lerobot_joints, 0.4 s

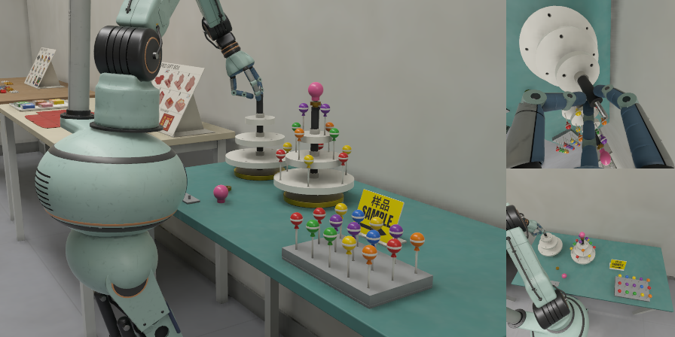R joints -42 42 83 139 -57 -70, 522 304 258, 36 -34 -87, 63 -60 50, 16, tips 0 -16 133, 15 5 149, -16 5 150. Torso joints 313. Base. Camera -503 -1315 499, 51 82 -24, 85 -53 0
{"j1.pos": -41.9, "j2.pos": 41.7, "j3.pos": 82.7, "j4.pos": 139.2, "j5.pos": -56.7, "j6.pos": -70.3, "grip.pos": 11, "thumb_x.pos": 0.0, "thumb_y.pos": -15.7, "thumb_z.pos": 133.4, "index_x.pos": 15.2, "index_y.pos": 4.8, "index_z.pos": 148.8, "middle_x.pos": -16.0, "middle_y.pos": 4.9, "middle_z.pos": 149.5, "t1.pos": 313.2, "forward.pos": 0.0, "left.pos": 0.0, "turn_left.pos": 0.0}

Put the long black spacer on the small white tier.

{"j1.pos": -41.9, "j2.pos": 41.6, "j3.pos": 82.8, "j4.pos": 139.2, "j5.pos": -56.6, "j6.pos": -70.3, "grip.pos": 21, "thumb_x.pos": 0.0, "thumb_y.pos": -16.0, "thumb_z.pos": 134.0, "index_x.pos": 24.1, "index_y.pos": 10.6, "index_z.pos": 147.6, "middle_x.pos": -25.2, "middle_y.pos": 10.8, "middle_z.pos": 148.4, "t1.pos": 313.2, "forward.pos": 0.0, "left.pos": 0.0, "turn_left.pos": 0.0}
